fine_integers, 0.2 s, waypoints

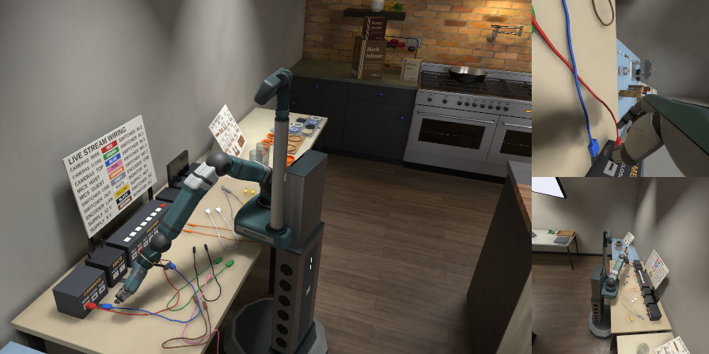R 289 697 919, 61 30 -73, -43 90 1, 22, tips 15 21 125, 16 72 126, 6 44 75. Base. Camera -701 1462 2043, 42 -77 -48, -87 -49 3
28945,69729,91919,-5215,23442,2164,2151,1515,2139,12452,1557,7221,12550,648,4359,7460,0,0,0

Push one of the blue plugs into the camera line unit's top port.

28825,69803,91358,-5397,23214,2151,2151,1507,2151,12452,1545,7258,12549,647,4361,7472,0,0,-1
